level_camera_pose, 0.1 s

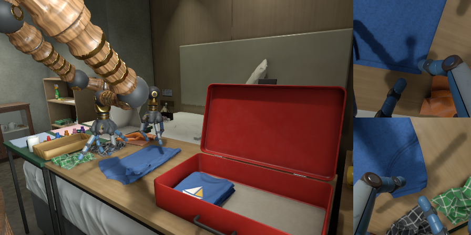R -393 428 1116, -7 100 5, -82 -9 56, 40, tips 0 -30 179, 146 0 157, 0 30 179, -146 0 157. L -172 441 1335, -10 100 1, -90 -8 -44, 38, tips 0 29 179, 146 0 158, 0 -29 179, -145 0 158. Base. Camera 502, -1 23 97, 100 4 0
R402607529493600505418491556040t500500500i500500500m500500500r500500500 L457610584490600501410492456038t500500500i500500500m500500500r500500500 B500500500

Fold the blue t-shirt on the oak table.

R400610530495600503417494556040 L455610584495600501417496445038
